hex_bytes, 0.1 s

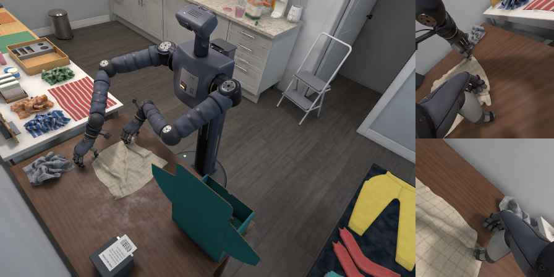R -492 1042 803, 4 100 -3, -59 0 -80, 58, tips 15 10 124, 21 83 125, 4 83 125, -13 83 121, -28 86 109. L -325 1042 994, -4 100 4, 73 0 69, 56, tips 15 -11 124, 21 -83 125, 4 -81 125, -12 -83 121, -28 -85 109. Base. Camera 1057, 8 71 70, 99 -11 0

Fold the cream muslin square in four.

7FB80B80C8008008006588008008008008008008008008008008008008008008007F78157F18008008006AF800800800800800800800800800800800800800800800800800800
